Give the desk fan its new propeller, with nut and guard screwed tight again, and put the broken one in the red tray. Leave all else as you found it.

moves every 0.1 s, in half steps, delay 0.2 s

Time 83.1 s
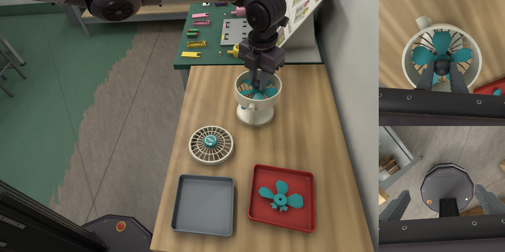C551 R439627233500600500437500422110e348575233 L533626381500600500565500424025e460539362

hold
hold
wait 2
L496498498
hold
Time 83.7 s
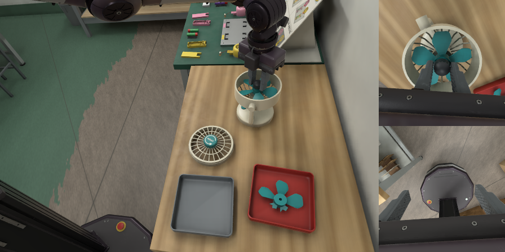C551 R439627233500600500437500422110e348575233 L532626381500600499565500424036e460539362

hold
L496496498501480499500
L497494500500442500500
L497494500500412500500
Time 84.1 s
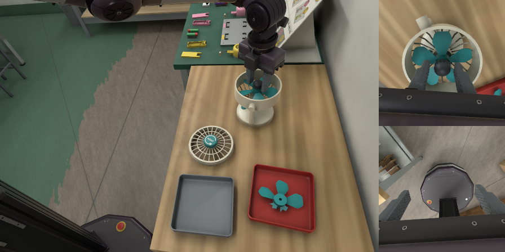C551 R439627233500600500437500422110e348575233 L533626381500600500567500426041e460539362

L497496497500396500500
L496498498500388500500e491524487
L496498498500386500500
L496498498500386500500
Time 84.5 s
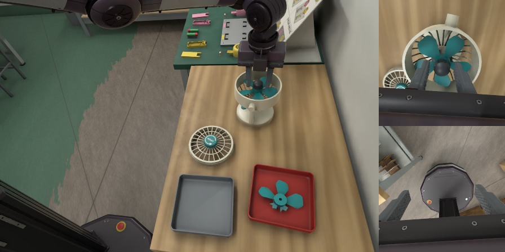C551 R439627234500600500437500422110e348575233 L533626381500600500599500486041e459542361

L496496498500386500500
L496496498500386500500e487532471
L496498498500388500500
L496498498500388500500
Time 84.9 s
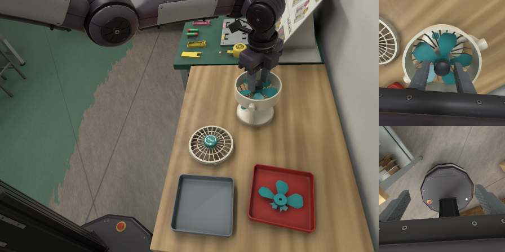C551 R439627234500600500437500422110e348575233 L533626381500600500574500568041e456548358

L497498500500386500500
L497498500500386500500
L496498498500388500500
L496496498500388500500
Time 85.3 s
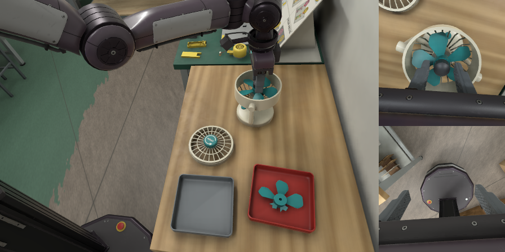C551 R439627233500600500437500422110e348575233 L533626381500600499494501600041e453555350

L497496500501388501500
L497498500501388501500
L497498500501386499500
L497498500501386499500
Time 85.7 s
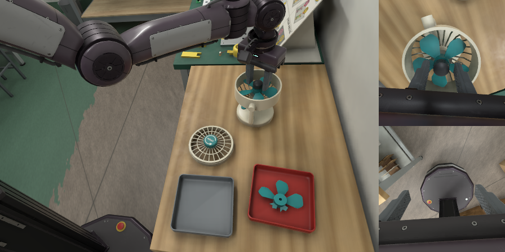C551 R439627233500600500437500422110e348575233 L532626381500600499419500559041e451559344

L497498500500388500500
L497498500500388500500
L497498500500388500500
L497498500500386500500
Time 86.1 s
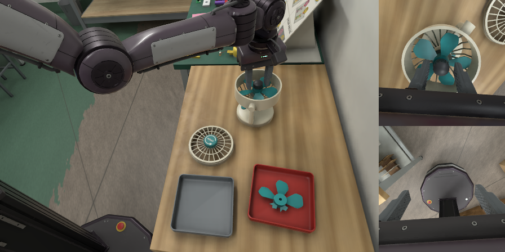C551 R439627233500600500437500422110e348575233 L533626381500600499403500475041e452560340

L497496500501386501500
L497496500501388501500e524482494
L496496501500388500500
L494496500500386500500
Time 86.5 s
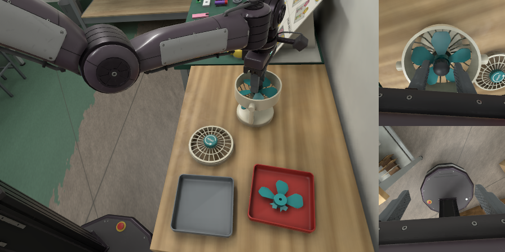C551 R439627233500600500437500422110e348575233 L533626381500600500458500409041e456558337

L496498498500386500500
L497498500500400500500
L497496500501422501500e526474498
L496496498501448501460
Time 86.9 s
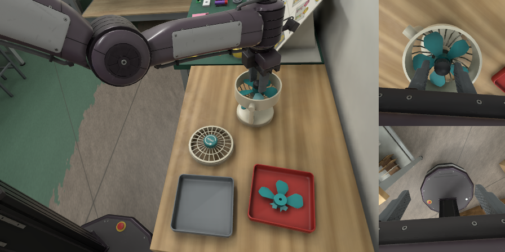C551 R439627234500600500437500422110e348575233 L533626381501600499542499409041e463553335

L496496498500478500500
hold
hold
hold
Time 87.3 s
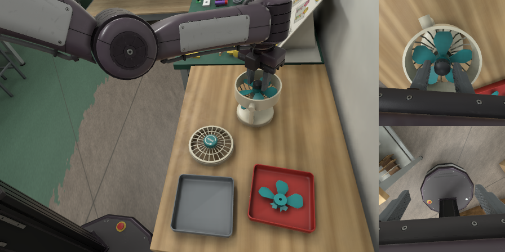C551 R439627234500600500437500422110e348575233 L533626381500600500569500428030e466550335

hold
L496500501500518500500
L496502501500550500500
L496506501500578500500
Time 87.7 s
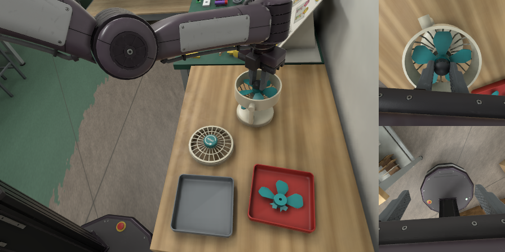C551 R439627233500600500437500422110e348575233 L533626381500600500567500426025e466550335

L496506501500598500500
L497506500500608500500
L497506500500610500500
L497506500500612500500e467526509
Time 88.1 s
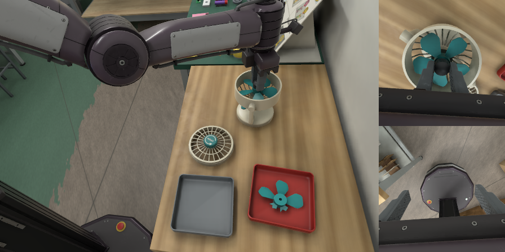C551 R438627233500600500437500422110e348575233 L533626381500600500511500401025e462553336

L496506498500612500500
L496506498500612500500
L496506498500612500500
L496506498500610500500
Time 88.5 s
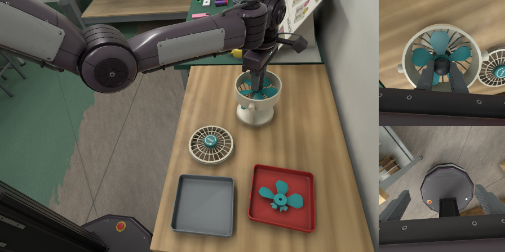C551 R438627234500600500437500422110e348575233 L533626381500600500433500426025e456558338

L496506498500610500500
L496506498500612500500
L494506497500612500500
L494506497500612500500
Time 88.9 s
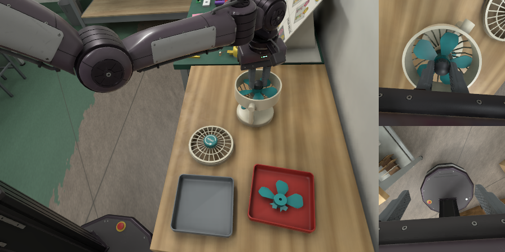C551 R439627233500600500437500422110e348575233 L533626381500600500400500501025e452560341

L494506497500612500500
L494506497500612500500
L493506498500610500500e506482530
L493506498500610500500
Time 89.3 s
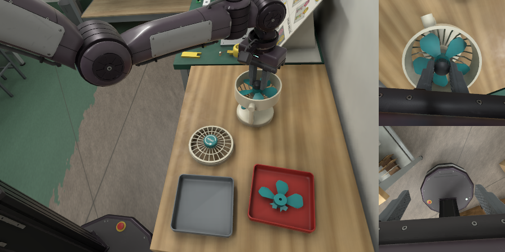C551 R439627234500600500437500422110e348575233 L533626381500600500435500576025e451559344

L493506498500612500500
L493506498500612500500
L493506498500612500500
L493506498500612500500
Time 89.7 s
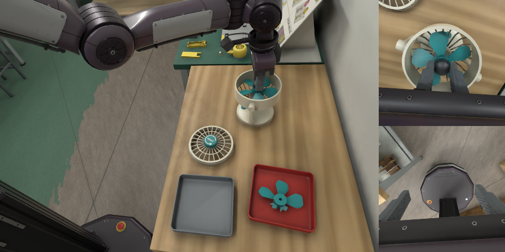C551 R439627233500600500437500422110e348575233 L533626381501600500514500599025e453555350

L493506498501612501500
L493506498501610501500
L494506500500610500500
L494506500500612500500
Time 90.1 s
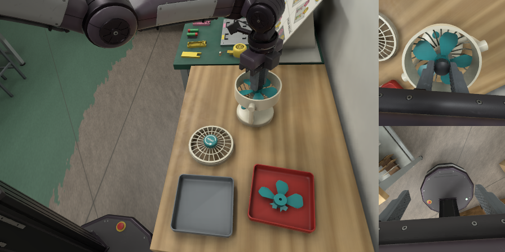C551 R438627233500600500437500422110e348575233 L533626381501600500584499555025e456548357

L494508500501612501500
L494510500500606500500
L494510500500596500500
L494510500501580499500
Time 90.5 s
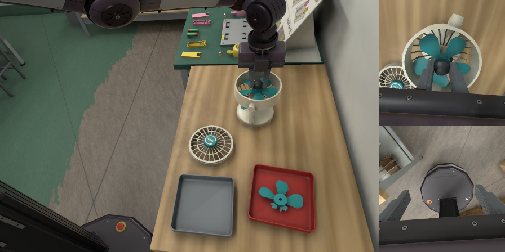C551 R438627233500600500437500422110e348575233 L533626381500600500597500474025e460541361

L494510500501564499500
L494510500500544500500e502502496
hold
hold
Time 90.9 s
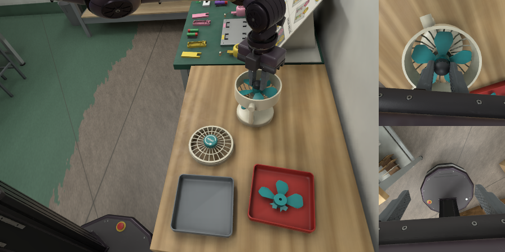C551 R438627233500600500437500422110e348575233 L533626381501600500569499427025e461538362

L493508498501504501500
hold
hold
L493508498500516500500
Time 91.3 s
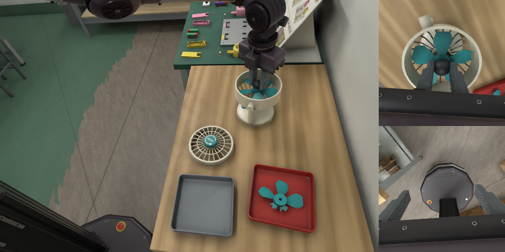C551 R438627233500600500437500422110e348575233 L533626381501600500566499425025e461539362

L492508497500526500500
L492508497500520503500
hold
L493508498500504500500
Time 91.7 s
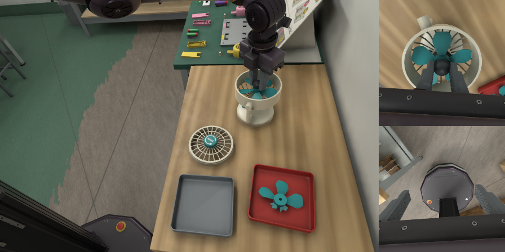C551 R438627233500600500437500422110e348575233 L533626381501600500557499418025e461538362

hold
hold
L493502498
L493498498500502500516
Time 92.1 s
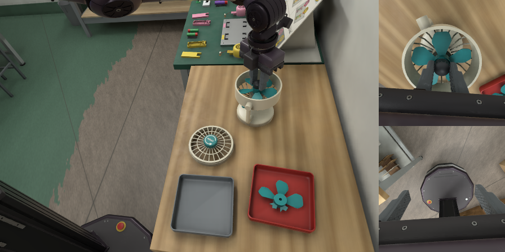C551 R438627233500600500437500422110e348575233 L533626381501600500556500417025e461538362

L493496498
hold
L494496497
L494496497500496500500
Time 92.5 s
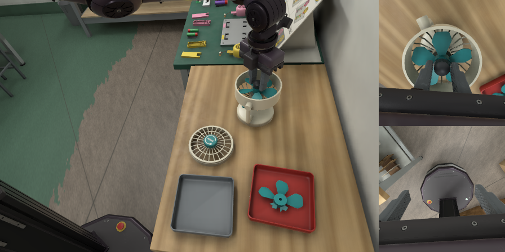C551 R439627234500600500437500422110e348575233 L533626382500600500556500417037e461538363

L494492497500478500500
L496488498500454500500
L496486498500428500500
L496484498500408500500
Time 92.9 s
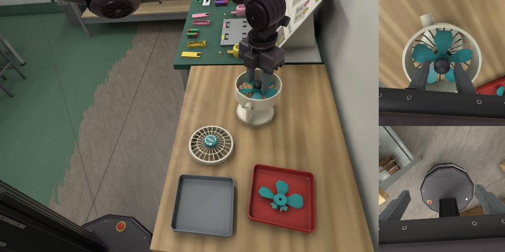C551 R439627233500600500437500422110e348575233 L533625381500600500565500424041e460539363

L494482500500398500500e495516491
L494480497500396500500e495520488
L490480495499396501500e493522487
L489480494499396501500e492524483
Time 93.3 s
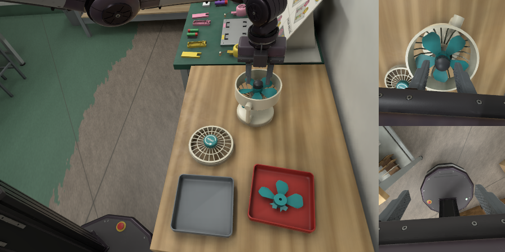C551 R439627234500600500437500422110e348575233 L532622381500600500599500485041e459541362

L486480491500396500500
L486480491500404500500
L489486494500442500500
L494494497500480500500e507484510
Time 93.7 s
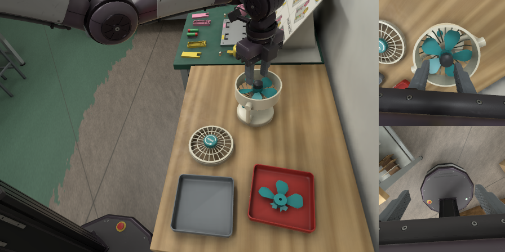C551 R439627234500600500437500422110e348575233 L531618380501600500580500561041e456548359

Le510468529
Le510466529
Le510470523
Le510470520
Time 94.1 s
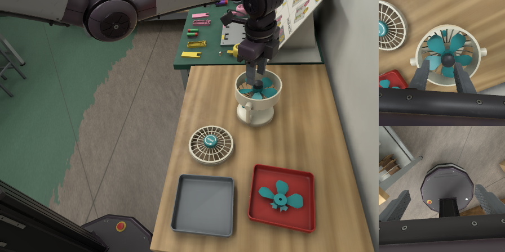C551 R439627233500600500437500422110e348575233 L530617380500600500568500573041e456547360

Le510470520
Le511470517
Le511472515
L497496500e511472512
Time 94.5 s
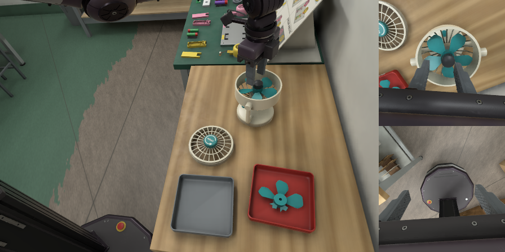C551 R439627233500600500437500422110e348575233 L530617380500600500568500573041e457541365

Le512472510
Le512472510
Le511474509
Le510474507
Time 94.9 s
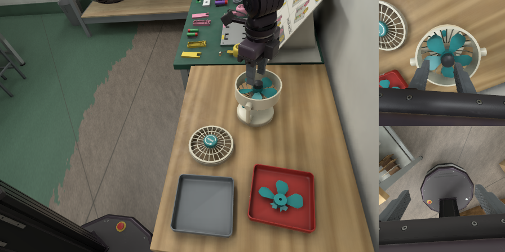C551 R439627234500600500437500422110e348575233 L531617380500600500568500573041e458535368

Le511474506
Le513474505
Le511474503
Le511474503
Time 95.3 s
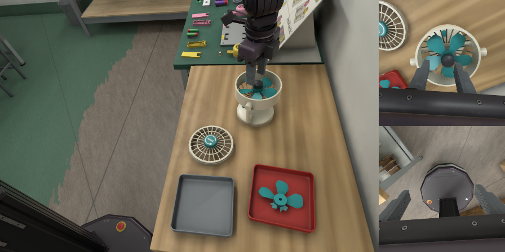C551 R439627234500600500437500422110e348575233 L530617380500600500568500573041e459529371

Le513476502
L490494498500490500519e507478505
L478492488500454500500e491480517
L466490477500420500500
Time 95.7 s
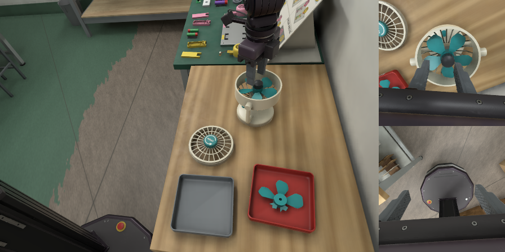C551 R439627233500600500437500422110e348575233 L531617380500600500567500574041e461522372

L460490474500412500500
L456492473500416500500
L446500462499414501500e451530523
L426512449499404501500
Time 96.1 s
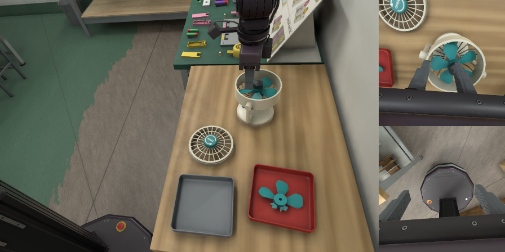C551 R439627234500600500437500422110e348575233 L524616375500600500517500599041e457518378

L415526443500398500500e431552520
L416540441500396500500e439546510
L424554445499396499500e446554498
L437564452499396499500
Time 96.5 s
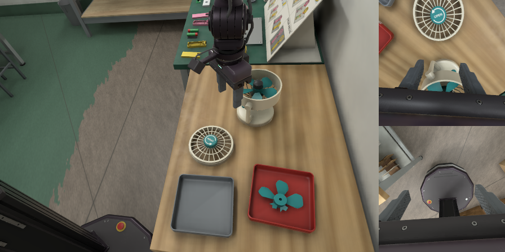C551 R439627234500600500437500422110e348575233 L509620364500600500446500584060e443527384

L455562466500406500500e454574471
L470550479499428501500e448596447
L481532488499454501500e453590440
L488514492500480500500e477548464
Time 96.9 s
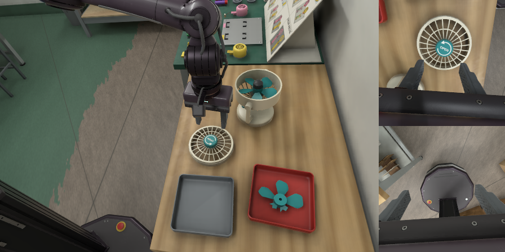C551 R439627233500600500437500422110e348575233 L497634355500600500403500526060e431541381

L494502497
hold
hold
hold
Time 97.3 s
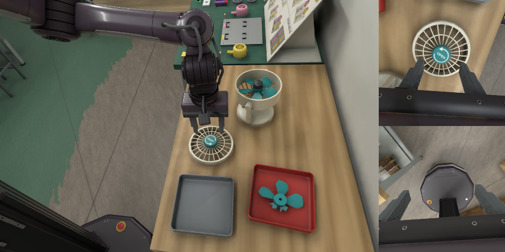C551 R439627233500600500437500422110e348575233 L495637354500600500401500511060e424553373

hold
L499496501
hold
L499498501
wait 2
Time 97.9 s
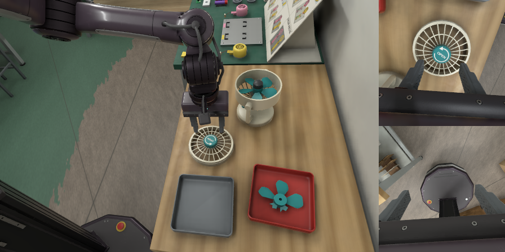C551 R439627233500600500437500422110e348575233 L495637354500600500401500512060e425553373

L499516499500482500500e494524473
L500534497500462500500e484550444
L499544496500442500500e475568417
L497546497500430500500e473566405
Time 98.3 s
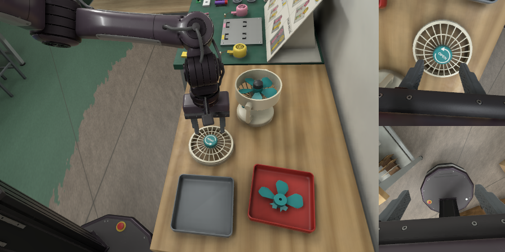C551 R439627234500600500437500422110e348575233 L496640354500600500400500502060e424555371

L493542495500438500500e476548418
L494532500501454499460e484528444
L496516501501474499460e493514471
L496504501501492499460
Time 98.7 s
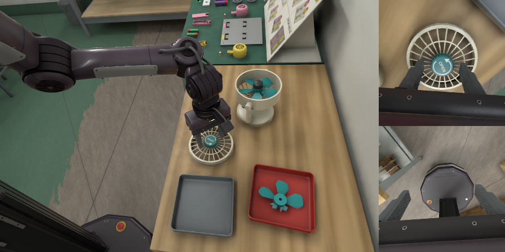C551 R439627233500600500437500422110e348575233 L496649353500600499410500457060e419568352

L499498501
L499498501500500500460
L499498501500500500490
L499498499500500500490
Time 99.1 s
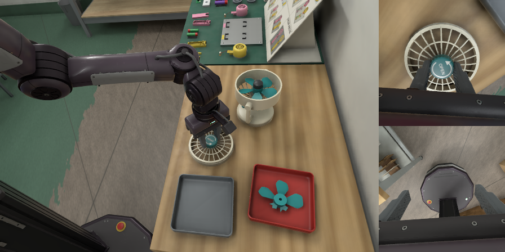C551 R439627234500600500437500422110e348575233 L495651353500600500413500451037e417570349

L499498499500500500490
L497498500
hold
hold
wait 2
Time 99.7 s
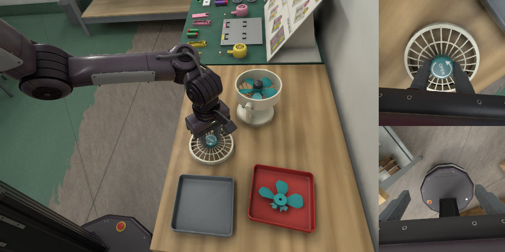C551 R439627234500600500437500422110e348575233 L496651353500600500413500451037e417570349

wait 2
L499478499e502506482
L499456499e502514458
L501434499e513522426
L506414503e537522390
L512402510e565510370
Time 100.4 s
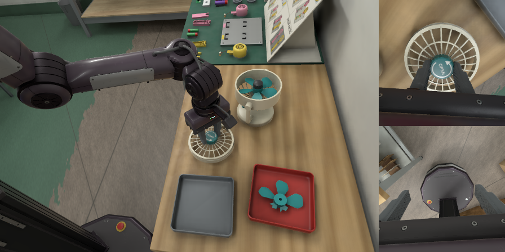C551 R439627234500600500437500422110e348575233 L496644354500600500413500451037e417571344

L518400516501500501500e574494386
L527402524e569484431
L541408536501498501500e563482480
L556424549500488500500e561480525
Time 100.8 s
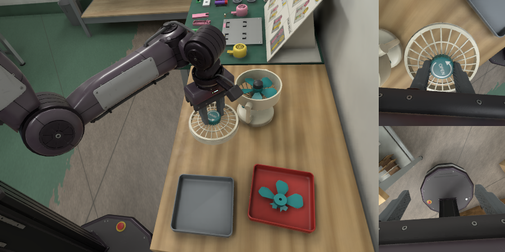C551 R439627233500600500437500422110e348575233 L500624356501600500413500450037e428573318

L568444557500476500500e554480559
L578466561500462500500
L580484563501452499500
L575498558501446499500
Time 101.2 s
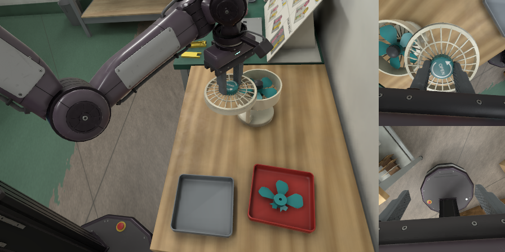C551 R439627234500600500437500422110e348575233 L514609367499600499421499439037e442569321

L566508551501448499500
L547510539503458497500
L529508525502468496500e513482526
L512504510500482497500e505492509
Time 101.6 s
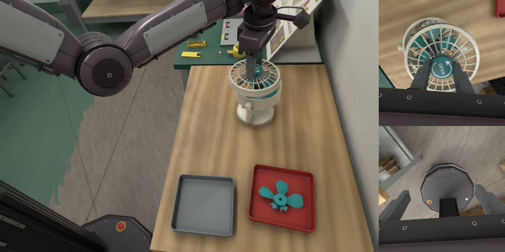C551 R439627234500600500437500422110e348575233 L530610379498600499449499414037e451561339

L501500501
L499498499501500499500
hold
L497500500500498500500
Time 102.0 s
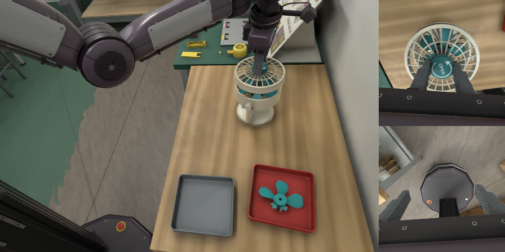C551 R439627233500600500437500422110e348575233 L533611382500600500459500409037e452559342

L497512500500490500500
L497524500501480499500
L496526498501468499500
L496522498500460500500e498506491
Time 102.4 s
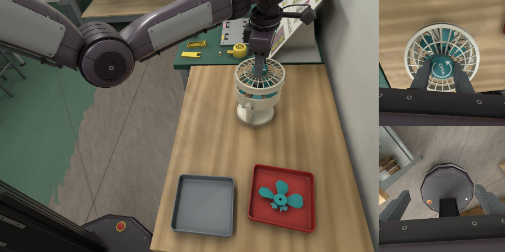C551 R439627234500600500437500422110e348575233 L533613382500600500464500407037e452559343

L496518498500464500500
L496514498501478499500
L497508500501518499500
L497506500500560500500
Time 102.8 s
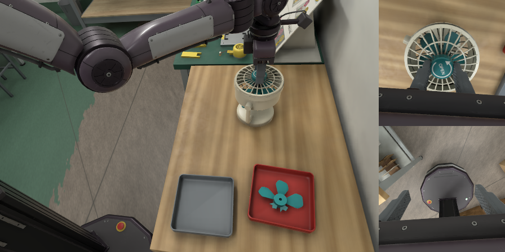C551 R439627233500600500437500422110e348575233 L533618382500600500490500401037e451560341

L497508500500590500500
L497510500500606500500
L497510500500610500500
L497512500501610501500
